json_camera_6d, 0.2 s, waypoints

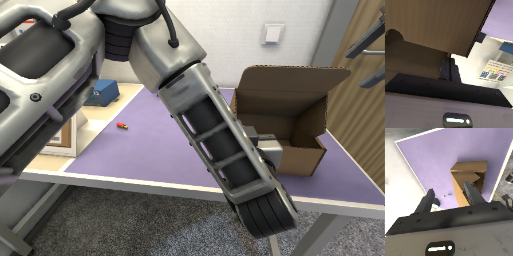R 333 -122 347, -14 46 88, -8 88 -47, 72. L 100 -5 405, 3 -51 86, -100 5 7, 2. Base. Head 18 34. Camera 346, 0 -83 -56
{"right": {"position": [0.333, -0.122, 0.347], "rotation": [0.987, 0.134, 0.090, -0.077, 0.880, -0.470], "gripper": 0.072}, "left": {"position": [0.100, -0.005, 0.405], "rotation": [0.078, 0.856, 0.511, -0.996, 0.050, 0.068], "gripper": 0.002}, "base": [0.000, 0.000, 0.000], "head": [0.320, 0.599]}

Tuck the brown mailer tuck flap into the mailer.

{"right": {"position": [0.303, -0.147, 0.345], "rotation": [0.978, 0.198, 0.066, -0.126, 0.810, -0.573], "gripper": 0.072}, "left": {"position": [0.100, -0.005, 0.405], "rotation": [0.081, 0.853, 0.515, -0.996, 0.051, 0.071], "gripper": 0.000}, "base": [0.000, 0.000, 0.000], "head": [0.318, 0.600]}
